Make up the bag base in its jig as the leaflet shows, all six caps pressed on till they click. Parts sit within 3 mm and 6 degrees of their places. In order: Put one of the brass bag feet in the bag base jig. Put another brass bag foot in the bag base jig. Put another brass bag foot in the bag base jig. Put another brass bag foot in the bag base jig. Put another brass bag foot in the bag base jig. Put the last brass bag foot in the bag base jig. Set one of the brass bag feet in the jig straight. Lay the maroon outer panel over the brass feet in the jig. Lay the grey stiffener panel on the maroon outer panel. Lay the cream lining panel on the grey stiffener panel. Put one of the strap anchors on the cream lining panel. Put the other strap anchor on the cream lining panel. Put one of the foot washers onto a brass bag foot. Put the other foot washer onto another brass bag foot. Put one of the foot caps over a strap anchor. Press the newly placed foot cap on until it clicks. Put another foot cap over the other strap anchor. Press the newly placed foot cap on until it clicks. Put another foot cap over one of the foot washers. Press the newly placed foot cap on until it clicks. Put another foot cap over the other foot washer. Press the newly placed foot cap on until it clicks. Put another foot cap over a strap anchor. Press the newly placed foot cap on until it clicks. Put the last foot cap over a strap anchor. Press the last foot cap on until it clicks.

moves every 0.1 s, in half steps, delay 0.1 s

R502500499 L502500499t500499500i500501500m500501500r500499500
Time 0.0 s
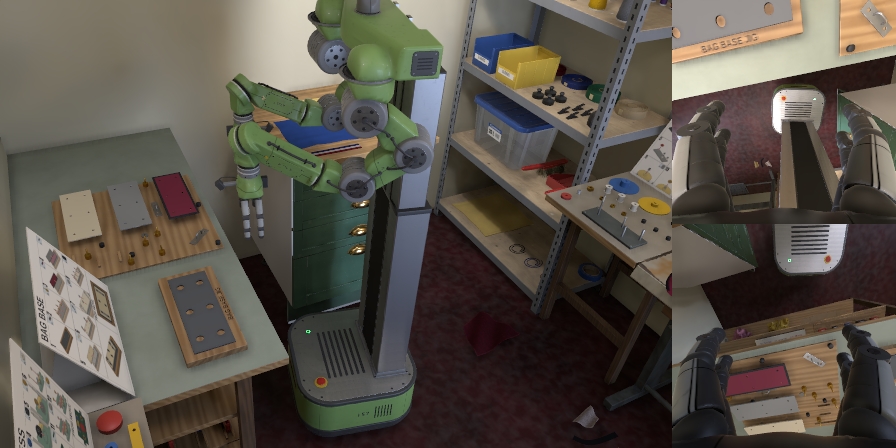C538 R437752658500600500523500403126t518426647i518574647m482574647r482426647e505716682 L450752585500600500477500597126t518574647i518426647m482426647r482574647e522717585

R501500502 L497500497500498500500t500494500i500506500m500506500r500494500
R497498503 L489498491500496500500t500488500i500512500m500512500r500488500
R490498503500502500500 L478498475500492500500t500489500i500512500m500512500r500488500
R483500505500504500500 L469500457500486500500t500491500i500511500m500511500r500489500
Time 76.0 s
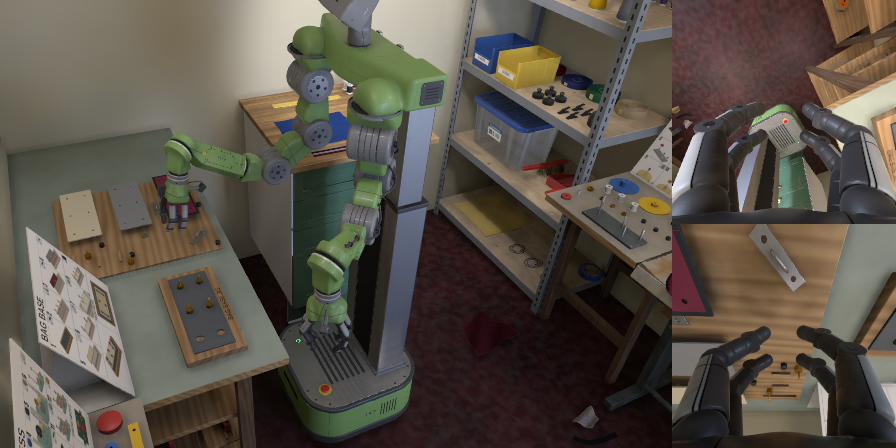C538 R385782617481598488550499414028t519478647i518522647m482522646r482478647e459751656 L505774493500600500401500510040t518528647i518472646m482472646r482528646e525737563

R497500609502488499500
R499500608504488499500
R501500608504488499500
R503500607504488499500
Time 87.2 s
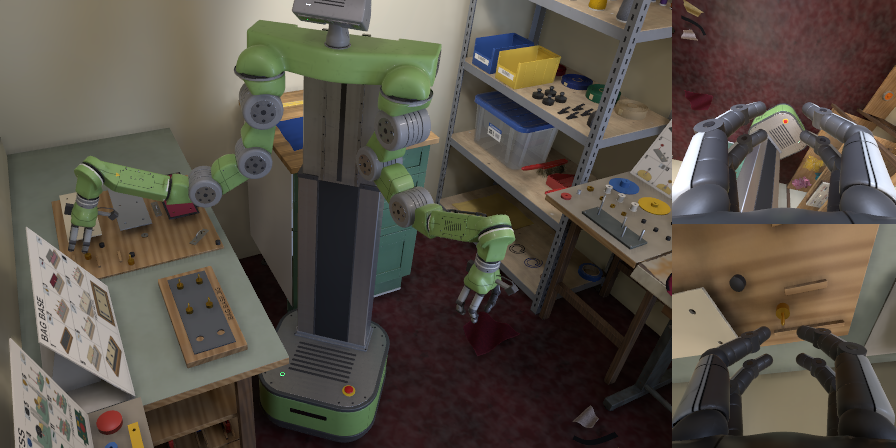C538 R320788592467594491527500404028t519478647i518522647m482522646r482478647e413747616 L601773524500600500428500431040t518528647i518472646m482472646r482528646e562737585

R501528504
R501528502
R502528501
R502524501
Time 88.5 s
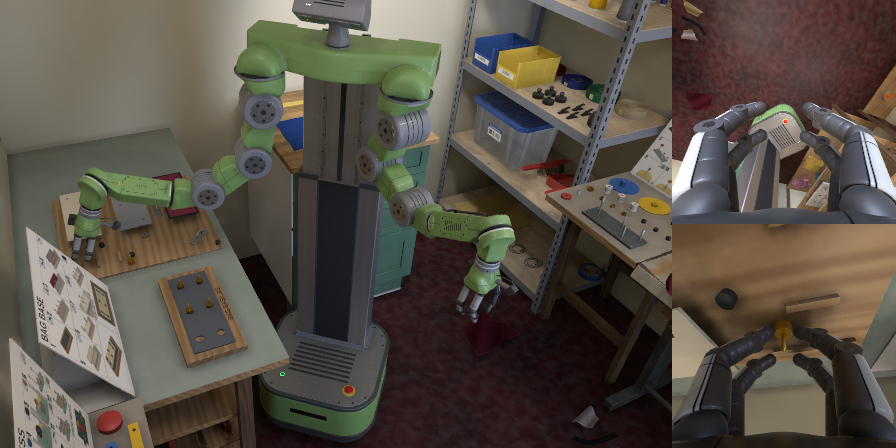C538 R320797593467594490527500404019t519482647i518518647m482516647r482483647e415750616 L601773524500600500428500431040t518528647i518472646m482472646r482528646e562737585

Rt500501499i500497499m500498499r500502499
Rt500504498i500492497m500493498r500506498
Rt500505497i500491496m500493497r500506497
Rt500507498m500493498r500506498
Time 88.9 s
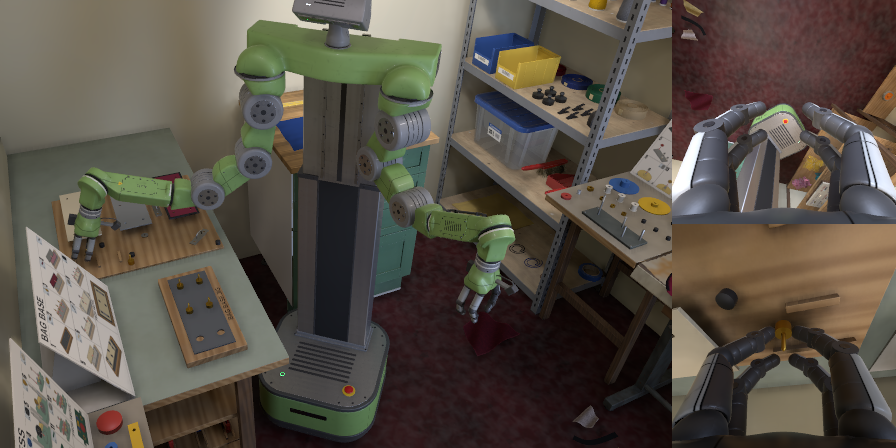C538 R320797593467594490527500404016t519484646i518515647m482512646r482488646e415750616 L602773524500600500428500431040t518528647i518472646m482472646r482528646e562737585

hold
hold
hold
R501488502
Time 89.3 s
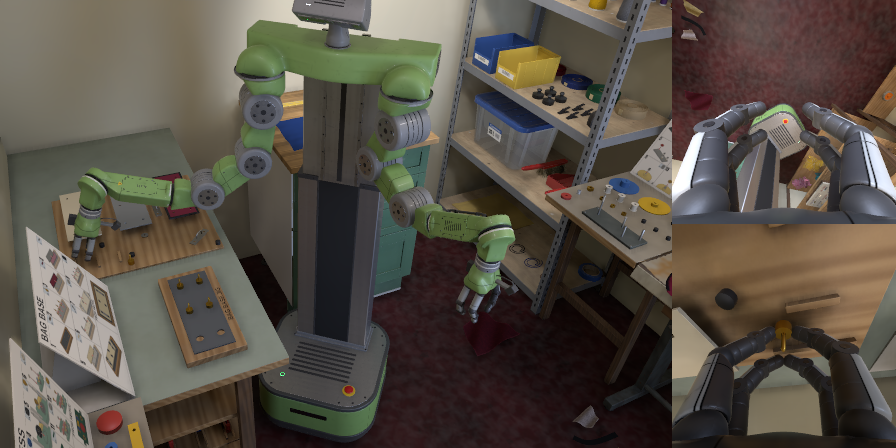C538 R320797593467594490527500404014t519485646i518515647m482506644r482492644e415750616 L601773524500600500428500431040t518528647i518472646m482472646r482528646e562737585

R502478499
R513464494
R527456486
R550456471
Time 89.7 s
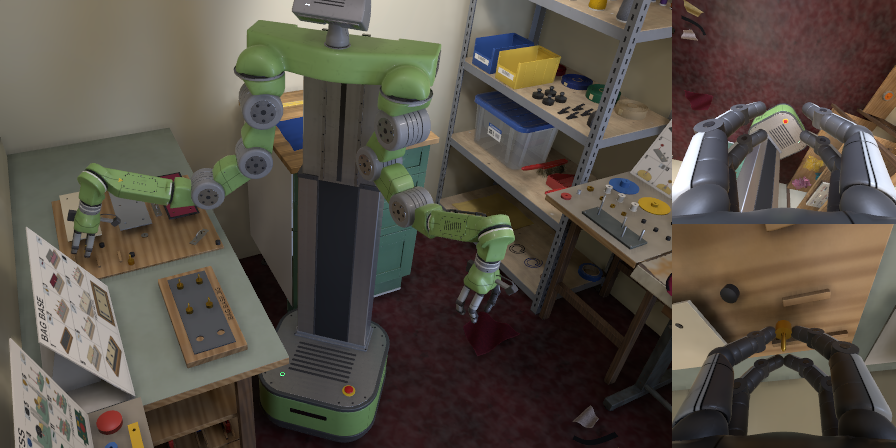C538 R321792592467594490527500404014t519485646i518515647m482506644r482492644e415749616 L601773524500600500428500431040t518528647i518472646m482472646r482528646e562737585

R572462459
R586470453
R592478449
R594488449
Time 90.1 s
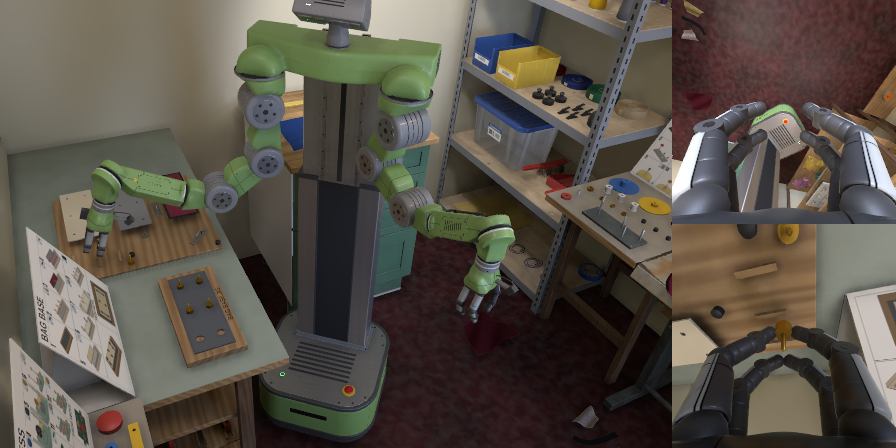C538 R336784583466594490527500404014t519485646i518515647m482506644r482492644e424751615 L602773524500600500428500431040t518528647i518472646m482472646r482528646e562737585

R591494447499498498500
R587498440
R583500433
R577502426501498498500
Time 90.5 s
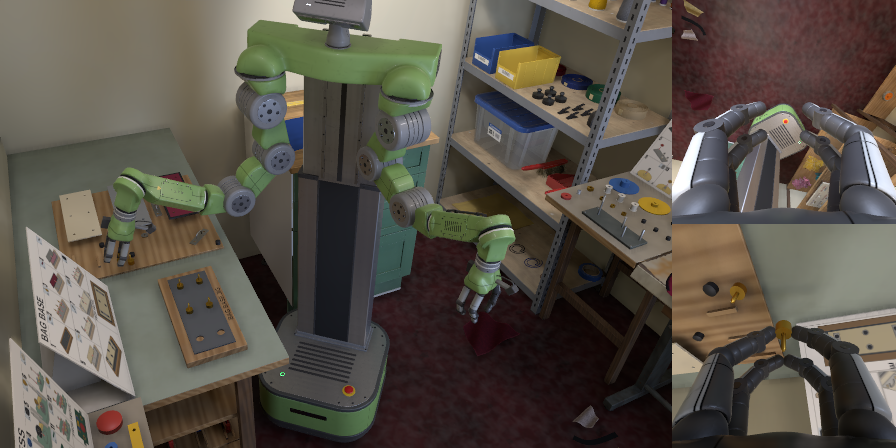C538 R355783571466594490528500404014t519485646i518515647m482506644r482492644e435754614 L602773524500600500428500431040t518528647i518472646m482472646r482528646e562737585

R571500422
R569500422
R572500424
R575500427498498501500
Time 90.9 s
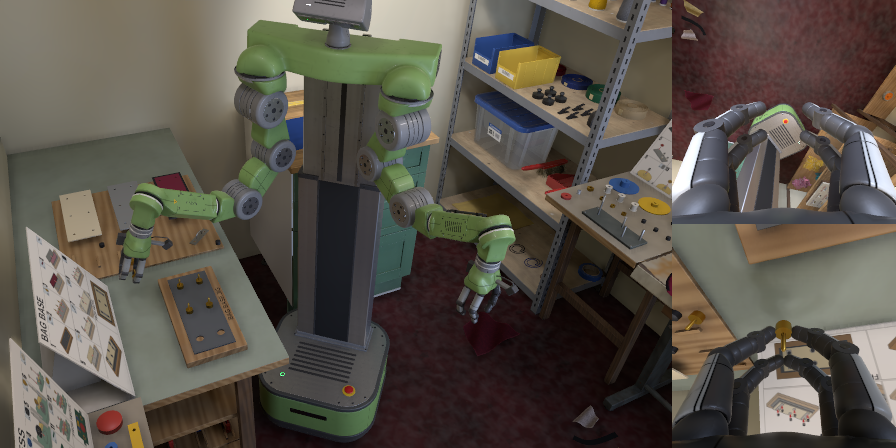C538 R370783554467594491529501404014t519485646i518515647m482506644r482492644e440754611 L602774524500600500428500431040t518528647i518472646m482472646r482528646e562737585

R577498428
R579498432
R579500432499498498500
R579500434e513490471
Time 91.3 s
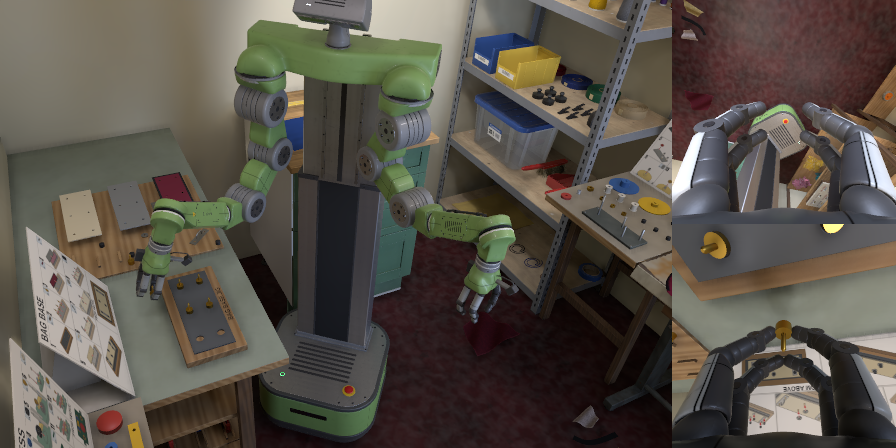C538 R386783539466594490529501404014t519485646i518515647m482506644r482492644e443754607 L602774524500600500428500431040t518528647i518472646m482472646r482528646e562737585

R582498435e514488469
R582498437498498499500e515492467
R585502439e517494464
R583504441e518492462
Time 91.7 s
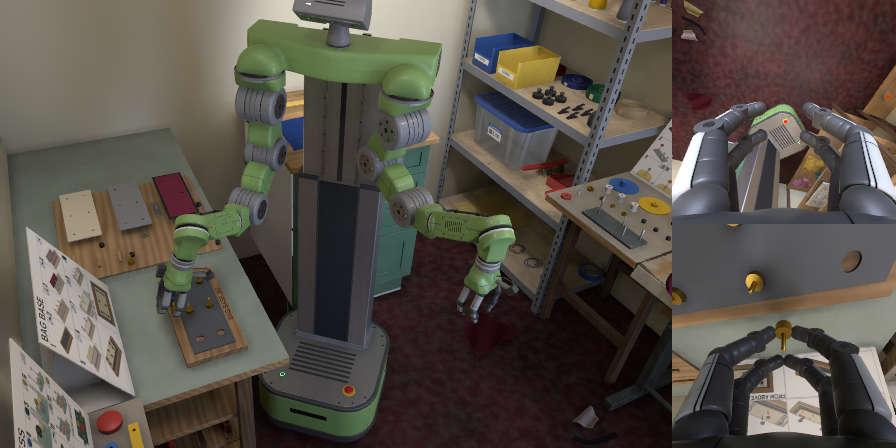C538 R403784524467594490530500405014t519485646i518515647m482506644r482492644e446752600 L602774524500600500428500431040t518528647i518472646m482472646r482528646e562737585

R582506444e518492462
R573508450e517492466
R561510460
R541510476499498498500
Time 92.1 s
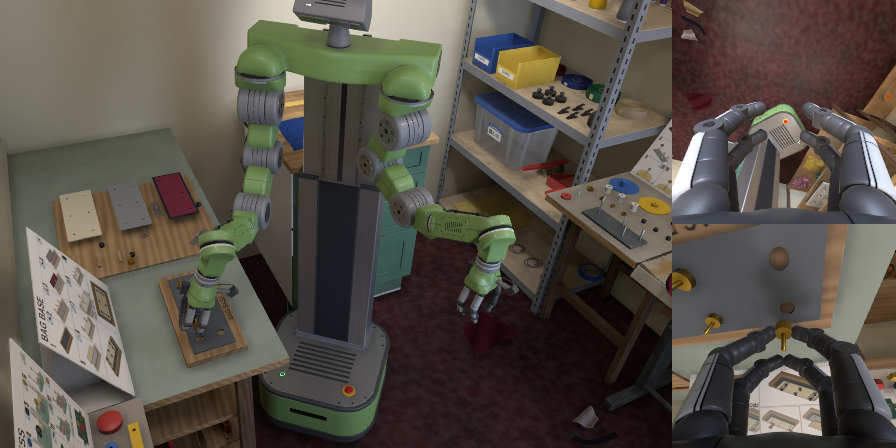C538 R420785512467594490530501405014t519485646i518515647m482506644r482492644e450751592 L602774524500600500428500431040t518528647i518472646m482472646r482528646e562737585

R524510489
hold
R501502502
hold
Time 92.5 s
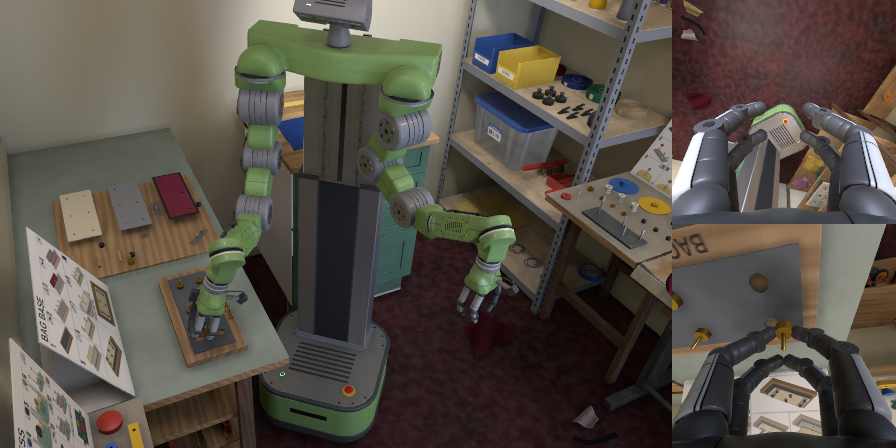C538 R425787510467594490531500405014t519485646i518515647m482506644r482492644e452750590 L602774524500600500428500431040t518528647i518472646m482472646r482528646e562737585

hold
hold
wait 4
R497508503
R495518504
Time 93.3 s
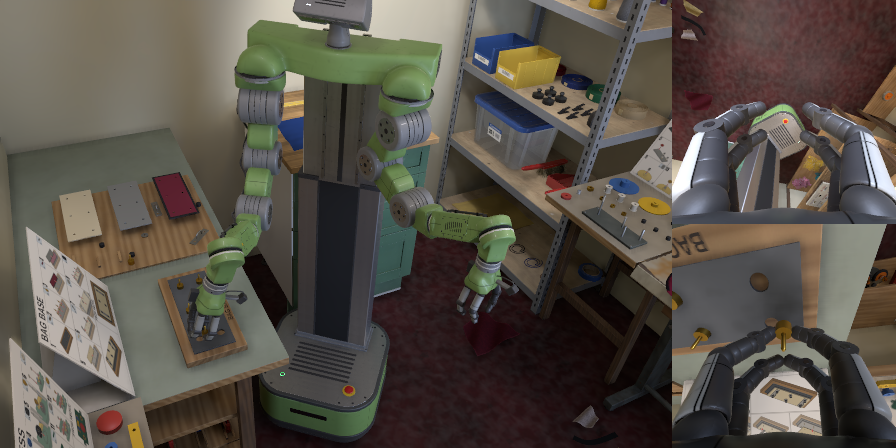C538 R424787510467594490531500405014t519485646i518515647m482506644r482492644e452750590 L602774524500600500428500431040t518528647i518472646m482472646r482528646e562737585

R495522505
R497518505
R499514502
R500508500498500501500
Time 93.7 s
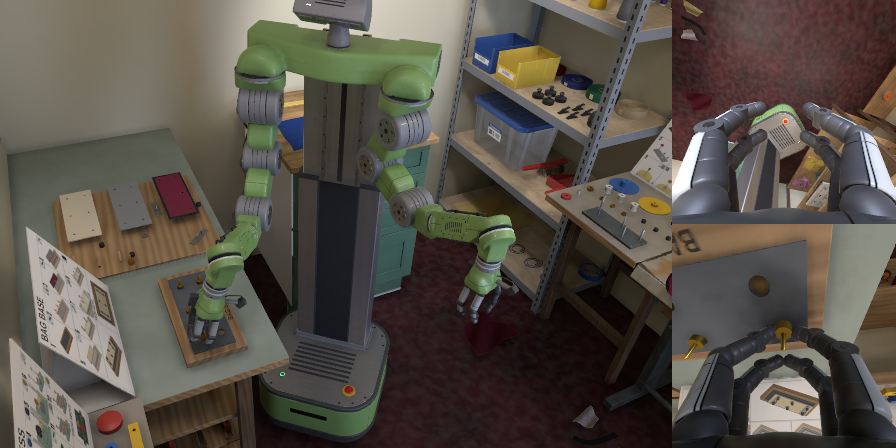C538 R424792510467594490531500405014t519485646i518515647m482506644r482492644e452752591 L602774524500600500428500431040t518528647i518472646m482472646r482528646e562737585

R501506502
R501504502
R499504502
Rt500504498i500494498m500499499
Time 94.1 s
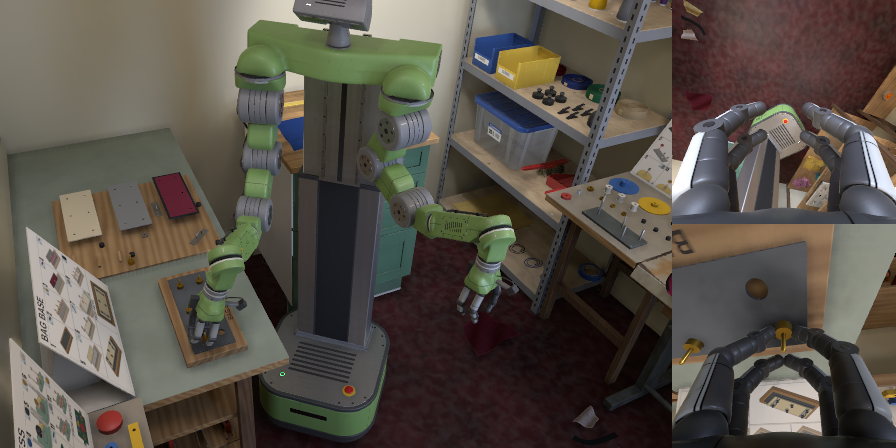C538 R424793510467594489531500405014t519485646i518515646m482506644r482492644e452753591 L602774524500600500428500431040t518528647i518472646m482472646r482528646e562737585

Rt500501500i500498500m500499500r500501500
Rt500499500i500501500m500501500r500499500
Rt500499500m500502500r500498500
Rt500498500i500502500m500502500r500497500
Rt500497500i500503500m500503500r500497500
Rt500493500i500507500m500508501r500492501
Rt500492500i500508500m500511501r500491501
Rt500492501i500508501m500510502r500491502
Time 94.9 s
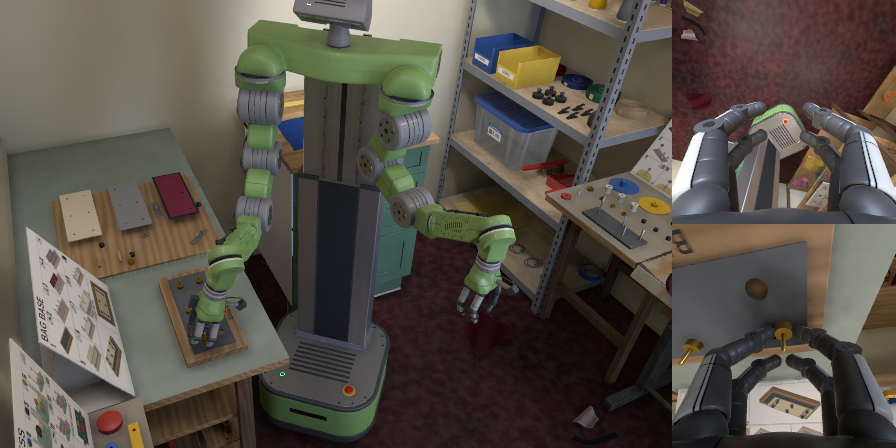C538 R424793510467594489531500405020t519482646i518518646m482510644r482488645e452753591 L602774524500600500428500431040t518528647i518472646m482472646r482528646e562737585

Ri500506501m500507502
Rt500496501i500505501m500504501
Rt500499500i500501500m500501500
Rt500504499i500494498m500495498r500505498
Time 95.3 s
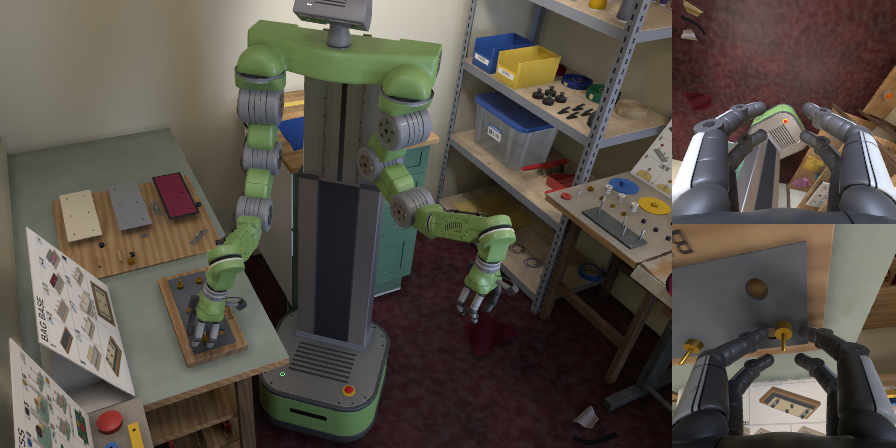C538 R424793510467594489531500405033t518475646i518524646m482521646r482479646e452753591 L602774524500600500428500431040t518528647i518472646m482472646r482528646e562737585

Rt500506499i500491498m500491498r500509498
Rm500492498r500508498
Rt500504499
R501490502t500501500i500500501m500501500r500499500
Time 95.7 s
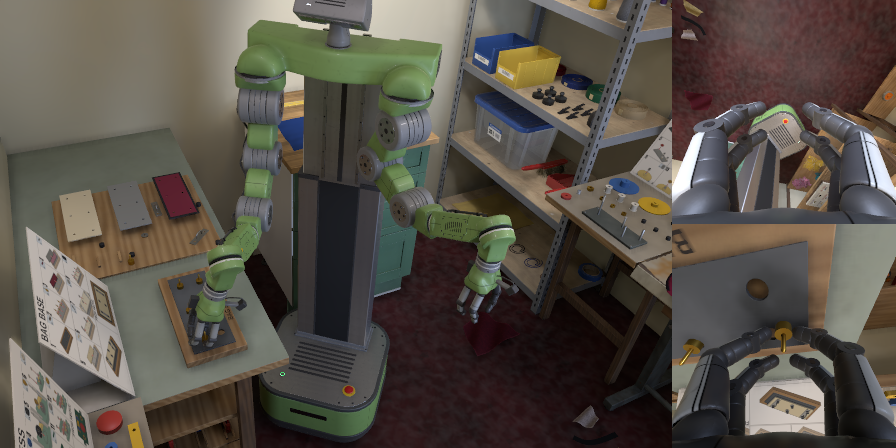C538 R424793510467594489531500405020t518480646i518516644m482513644r482487645e452753591 L602774524500600500428500431040t518528647i518472646m482472646r482528646e562737585

R501478502t500498501i500505502m500507502r500493502
R499462502t500496501i500507502m500511502r500489502
R497454503t500500501i500503501m500505502r500495502
R482460511500496500500m500502501
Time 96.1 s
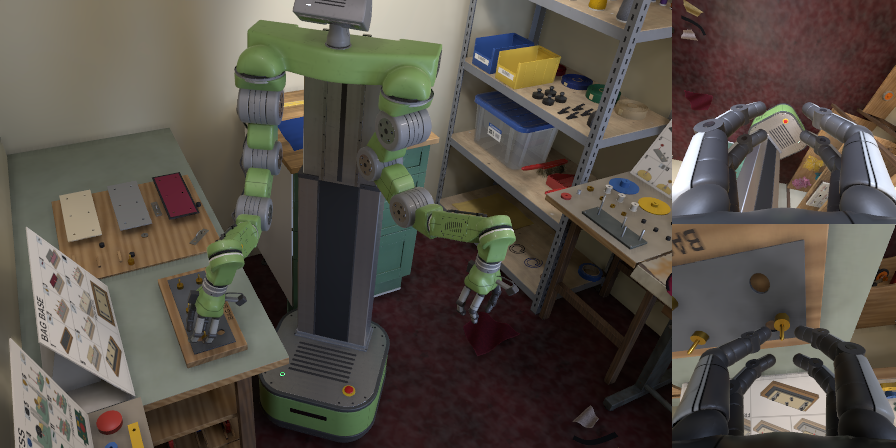C538 R424788510467594489531500405027t518478646i518521646m482520646r482480646e452752591 L602774524500600500428500431040t518528647i518472646m482472646r482528646e562737585

R462474521500490500500
R437486534500482500500
R417490544500474500500
R408492555502470499500
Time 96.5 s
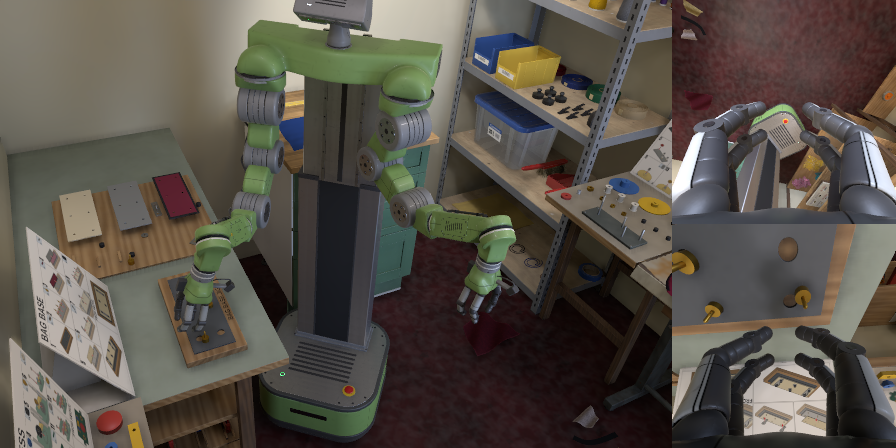C538 R414783515469594486540499408024t518480647i518521646m482520647r482480647e449751594 L602774524500600500428500431040t518528647i518472646m482472646r482528646e562737585

R405494560502468499500
R408498563501466502500
R411500567501464502500
R416500570501464502500
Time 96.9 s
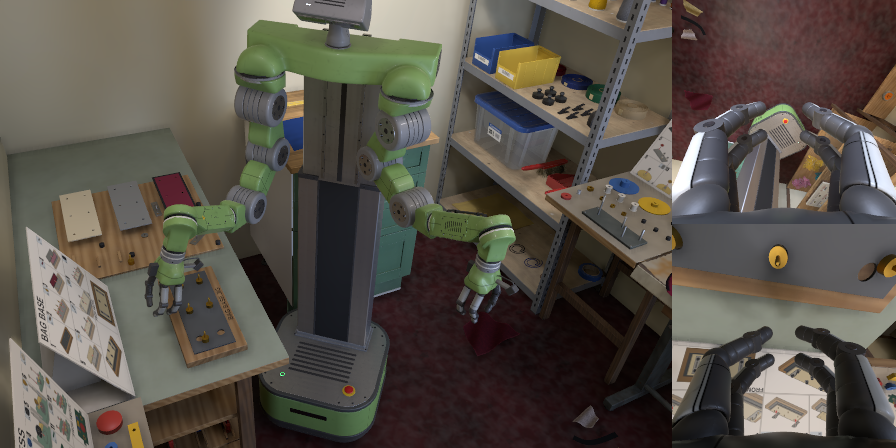C538 R395782527473594479561500421024t518480647i518520646m482520647r482480647e444753603 L602774524500600500428500431040t518528647i518472646m482472646r482528646e562737585

R420498570500464500500
R427498573500464500500
R430500576501464502500
R436500582501464502500
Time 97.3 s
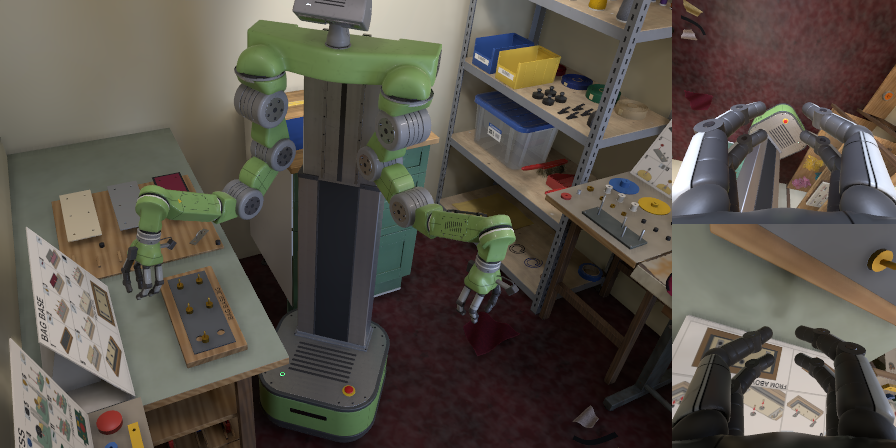C538 R379782542480594472580499440024t518480647i518520646m482520647r482480647e441753610 L602774524500600500428500431040t518528647i518472646m482472646r482528646e562737585

R441500587501464502500
R449502591501464502500
R452502597501462502500
R455506600502464499500
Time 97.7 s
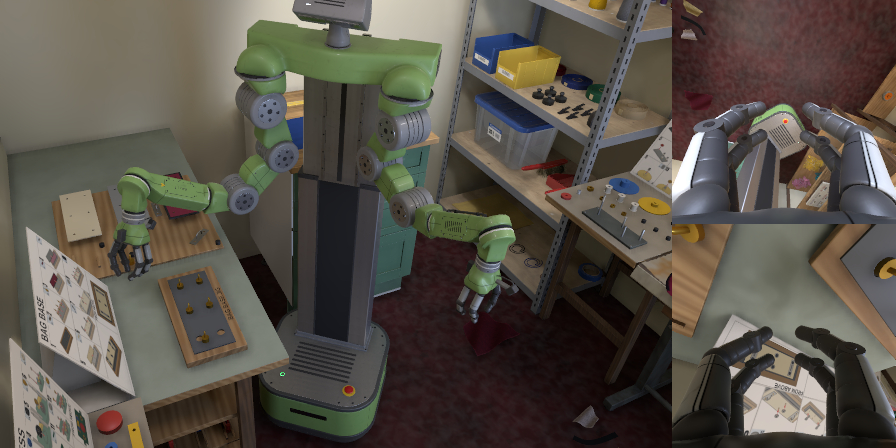C538 R367782560487594467593500464024t518480647i518520646m482520647r482480647e437752615 L602773524500600500428500431040t518528647i518472646m482472646r482528646e562737585

R457510599502466499500
R463514589502470501500
R471516575501476502500e483484515 Le500502500
R483516550501484502500
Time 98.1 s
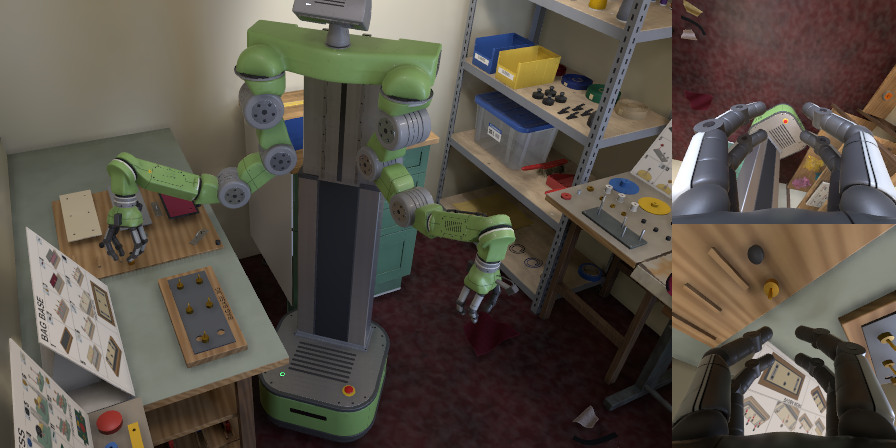C538 R358785580495594465599500487024t518480647i518520646m482520647r482480647e433750619 L602773524500600500428500431040t518528647i518472646m482472646r482528646e562737585

R492514529502490501500
R497510513502496499500
hold
hold
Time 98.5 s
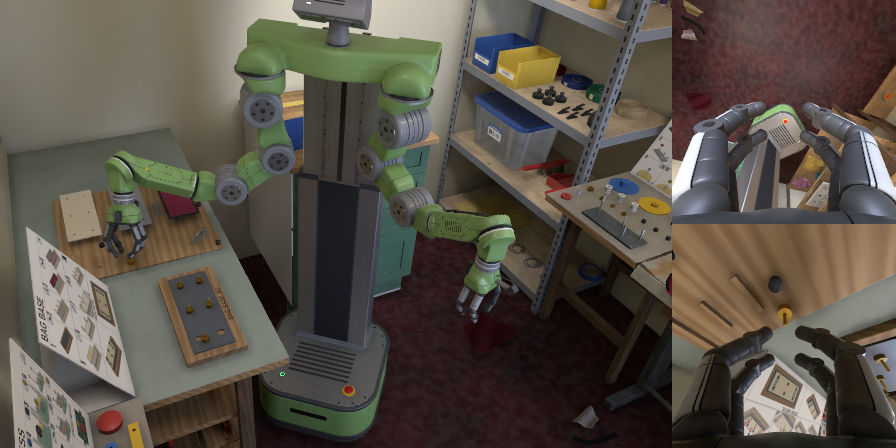C538 R357788585498594465600500493024t518480647i518520646m482520647r482480647e431749621 L602773524500600500428500431040t518528647i518472646m482472646r482528646e562737585

hold
hold
hold
R502498501
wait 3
R502510501
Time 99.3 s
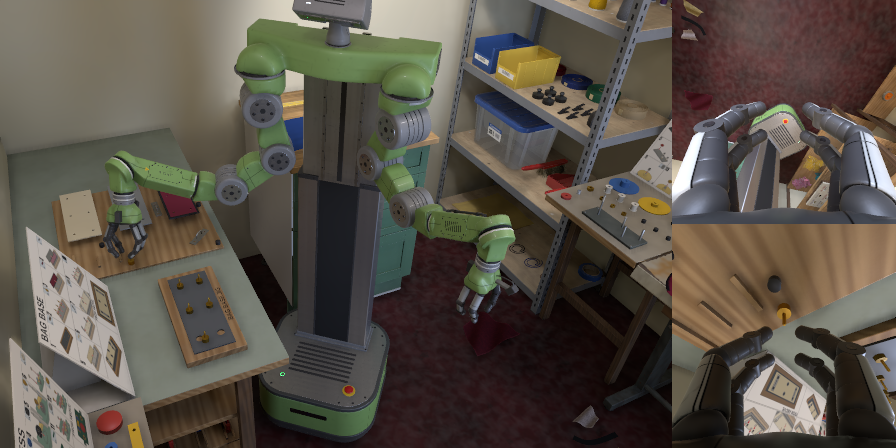C538 R357787585498594466600500493024t518480647i518520646m482520647r482480647e431749621 L602773524500600500428500431040t518528647i518472646m482472646r482528646e562737585

R502520501
R502528501
R501530502
R501528502
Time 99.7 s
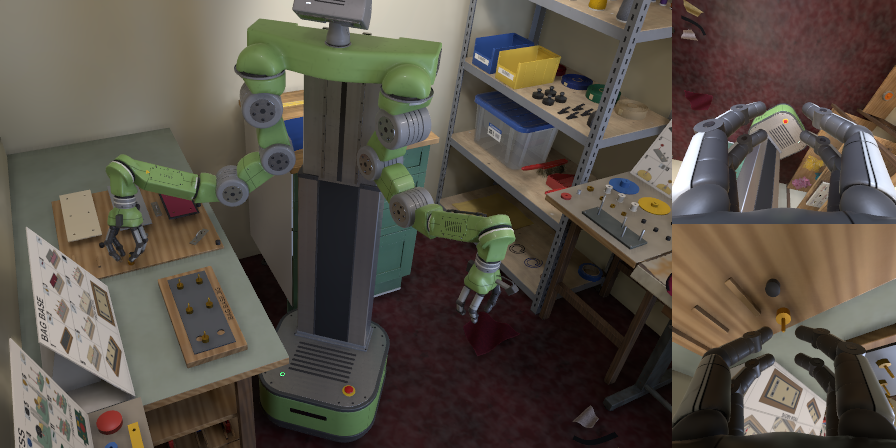C538 R357791585498594466600500493024t518480647i518520646m482520647r482480647e432750621 L602773524500600500428500431040t518528647i518472646m482472646r482528646e562737585

R500522500
R501516502
R502508501
hold
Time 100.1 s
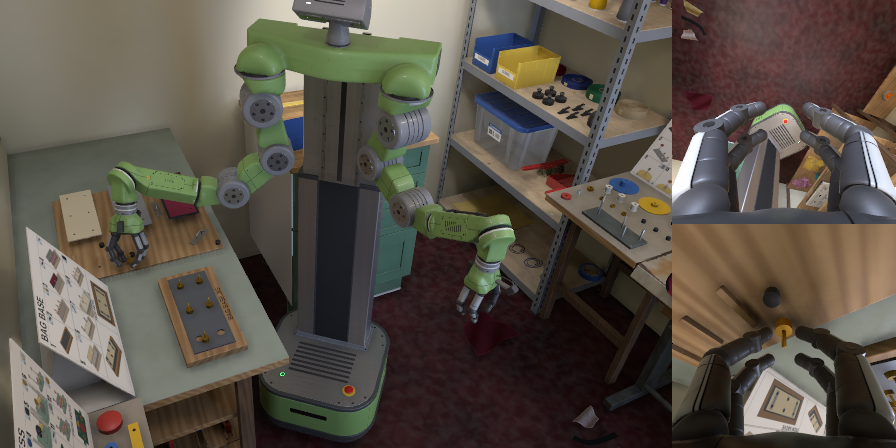C538 R357796585498594466600500493024t518480647i518520646m482520647r482480647e433751621 L602773524500600500428500431040t518528647i518472646m482472646r482528646e562737585

R501500502
R501500502t500503500i500498500m500497500r500503500
Rt500505500i500496500m500495500r500506500
Rt500505500i500496500m500495500
Rt500505500i500496500m500495500r500505500
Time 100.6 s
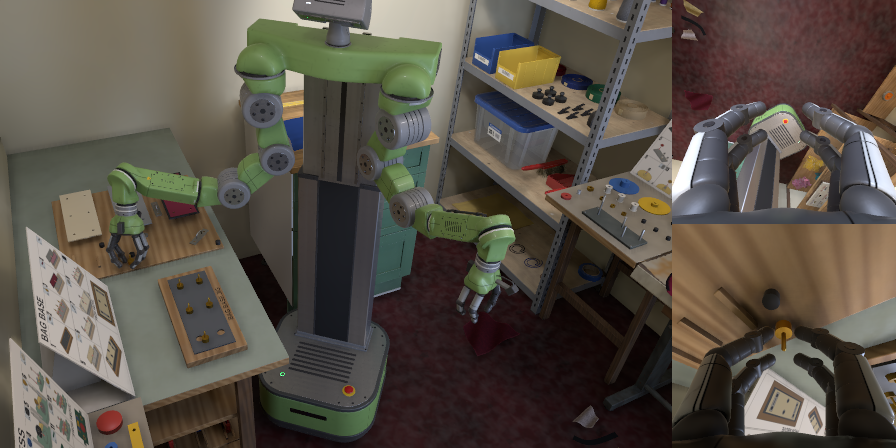C538 R357797585498594466600500493020t518483647i518519646m482518647r482483647e433752621 L602773524500600500428500431040t518528647i518472646m482472646r482528646e562737585

Rt500501500i500499500m500496500
Rt500503498i500495498m500496498r500505498
Rt500505498i500492497m500494497r500507497
hold
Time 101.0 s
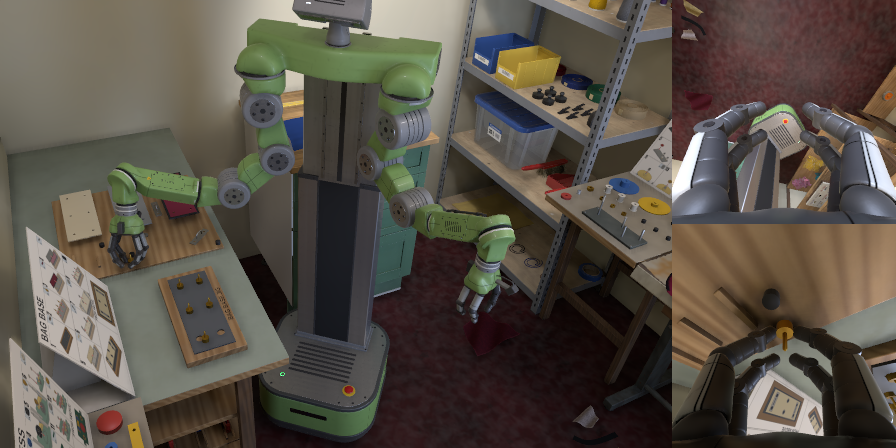C538 R357797585498594466600500493016t518485647i518517647m482513646r482488647e433752621 L602773524500600500428500431040t518528647i518472646m482472646r482528646e562737585

Rt500506499i500492498m500496499r500504499
Rt500506498r500502499
hold
R501498502i500491497m500498499r500502499
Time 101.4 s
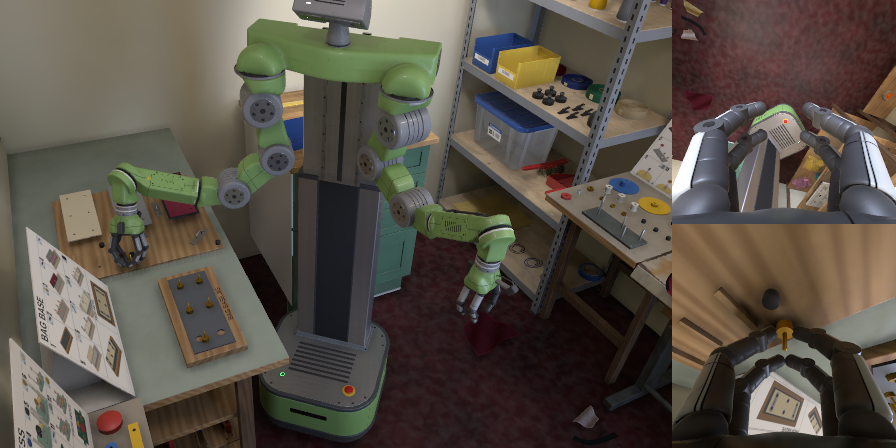C538 R357797585498594466600500493014t518486647i518517646m482508644r482493644e433752621 L602773524500600500428500431040t518528647i518472646m482472646r482528646e562737585

R501488502
R502476499
R506462492
R515452479
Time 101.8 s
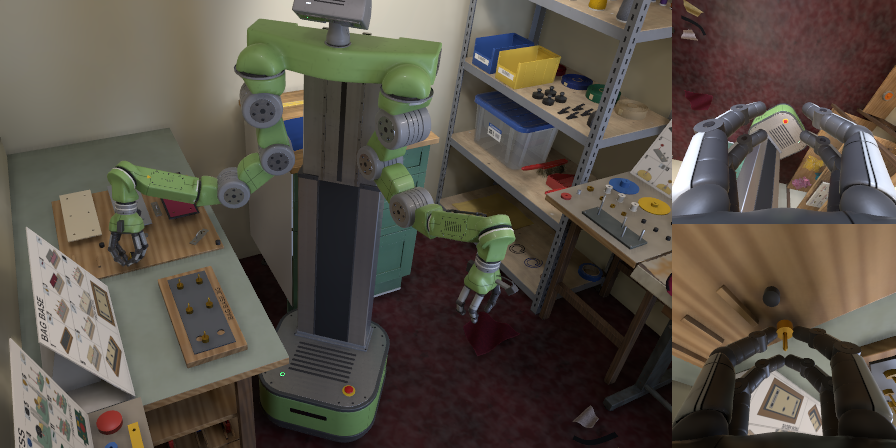C538 R357795585498594466600500493014t518486647i518517646m482508644r482494644e433751621 L602773524500600500428500431040t518528647i518472646m482472646r482528646e562737585

R529452456500498500500
R546460433500496500500
R554470418500494500500
R557478413500494500500
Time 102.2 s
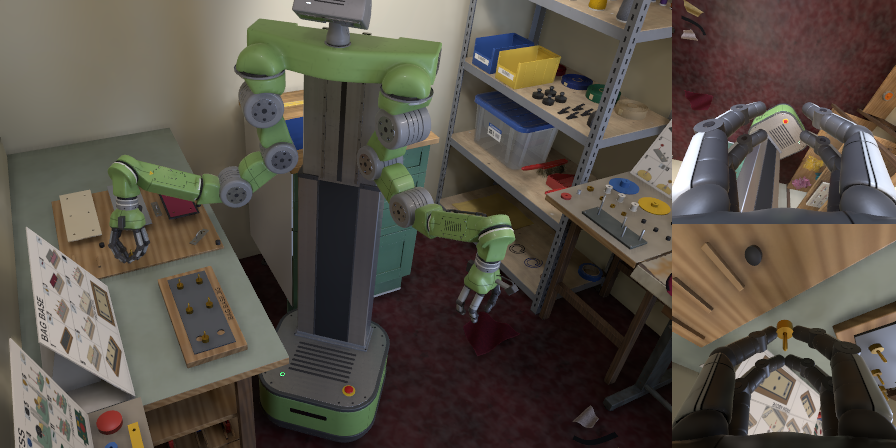C538 R363786576498594466600500494014t518486647i518517646m482508644r482494644e435749619 L602773524500600500428500431040t518528647i518472646m482472646r482528646e562737585

R560486412499494498500
R563492416499494498500
R566498417498494499500
R566498419498492501500
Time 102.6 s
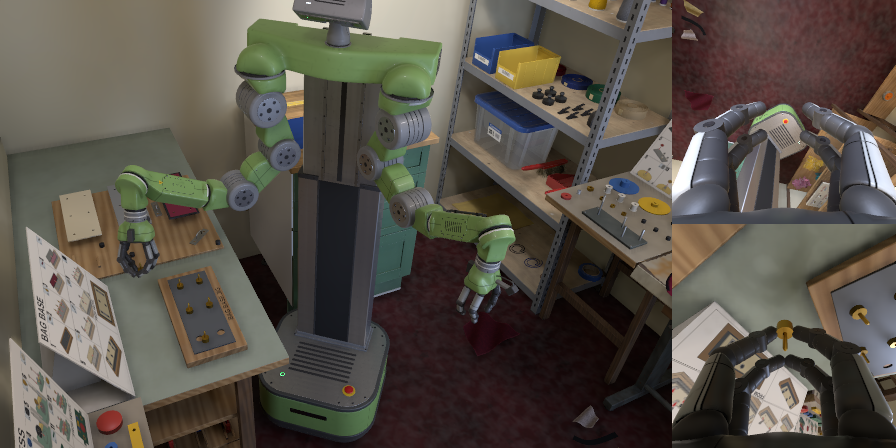C538 R375783557499594467600500498014t518486647i518517646m482508644r482494644e438750615 L602774524500600500428500431040t518528647i518472646m482472646r482528646e562737585

R569498422498492501500
R574498425498494499500
R577500428498494499500
R581500434498494499500
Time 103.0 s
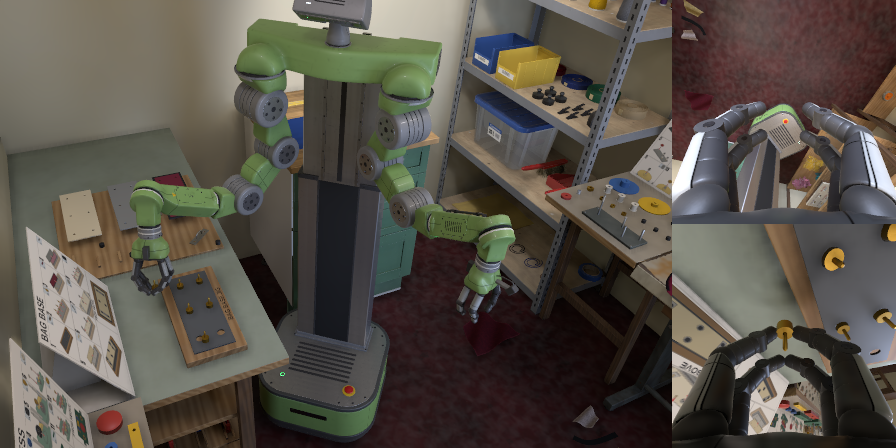C538 R390782540500594466600501503014t518486647i518517646m482508644r482494644e441751612 L602774524500600500428500431040t518528647i518472646m482472646r482528646e562737585

R586498438499494498500
R590498443500494500500
R592502449498494501500
R595502454498494499500
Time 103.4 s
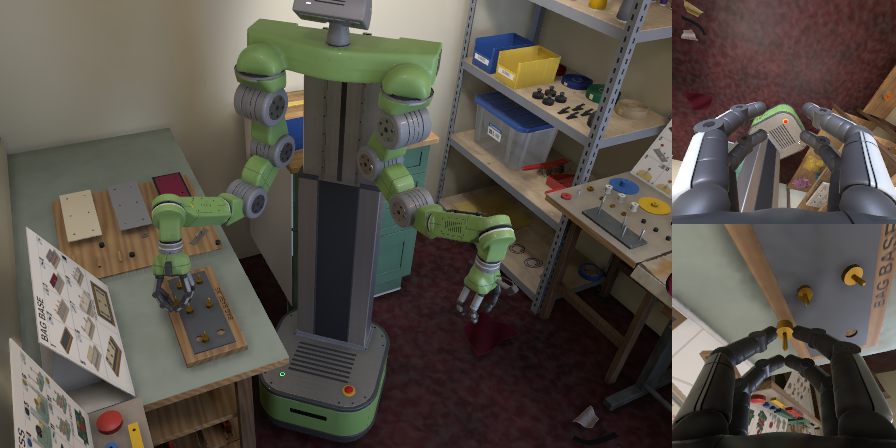C538 R408783526502594467600501507014t518486647i518517646m482508644r482494644e444752608 L602774524500600500428500431040t518528647i518472646m482472646r482528646e562737585

R597504460498494499500
R597508467499494498500
R587512476499494498500
R570514482
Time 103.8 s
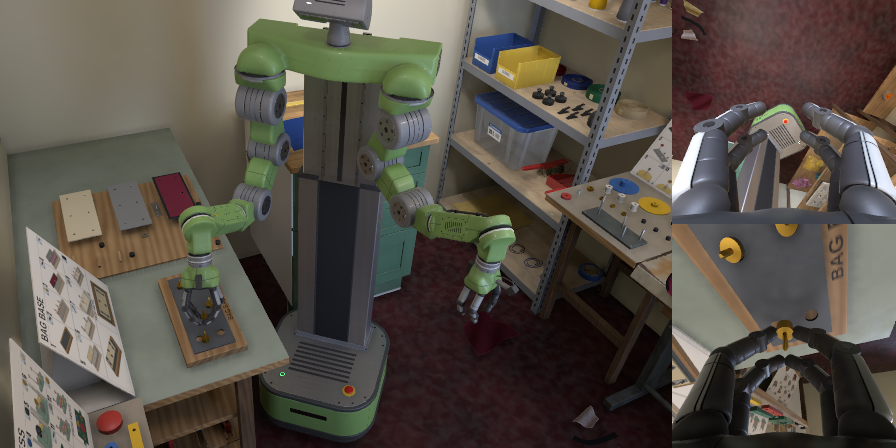C538 R429784517503594466599501511014t518486647i518517646m482508644r482494644e449753606 L602774524500600500428500431040t518528647i518472646m482472646r482528646e562737585

R547514489
R526512495498498499500
hold
R501502502
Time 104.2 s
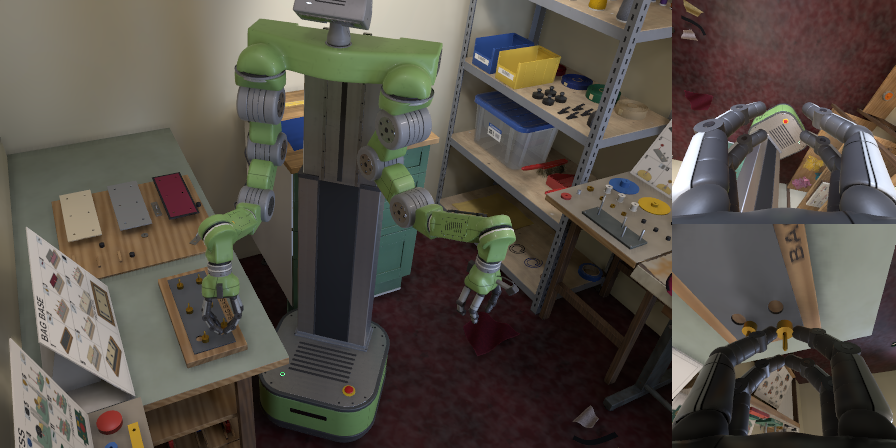C538 R440787514504594466599501513014t518486647i518517646m482508644r482494644e451754606 L602774524500600500428500431040t518528647i518472646m482472646r482528646e562737585

hold
hold
hold
hold
R499498502500496500500
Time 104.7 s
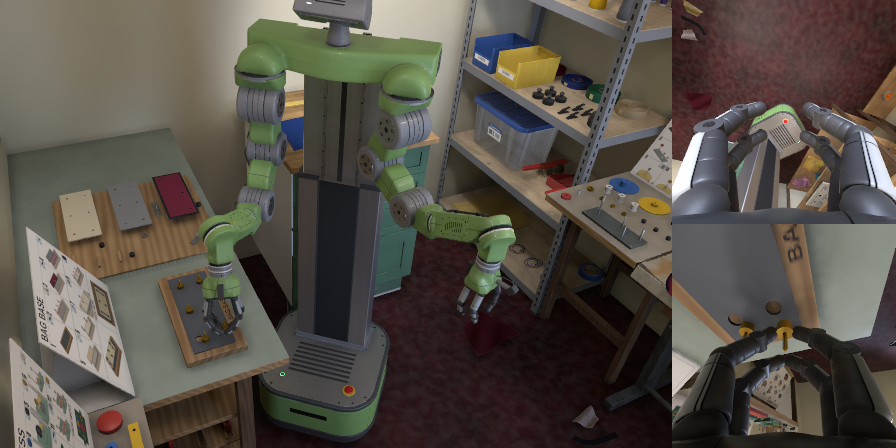C538 R440787514504594466599500514014t518486647i518517646m482508644r482494644e451755606 L602774524500600500428500431040t518528647i518472646m482472646r482528646e562737585

R499496502500492500500
R497496505500488500500
R493496506500482500500
R490496507500476500500
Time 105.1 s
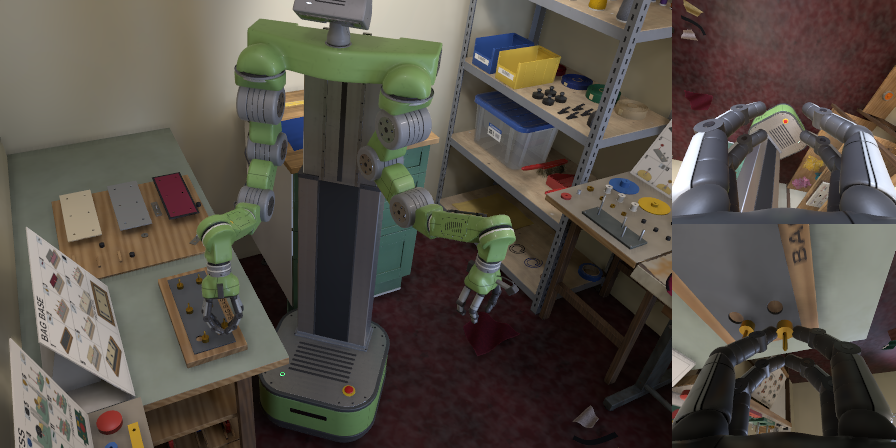C538 R440787514507594466598500520014t518486647i518517646m482508644r482494644e451754606 L602774524500600500428500431040t518528647i518472646m482472646r482528646e562737585

R490498509500472500500
R493500510502474499500
R492500508500478500500
R493500506500486500500
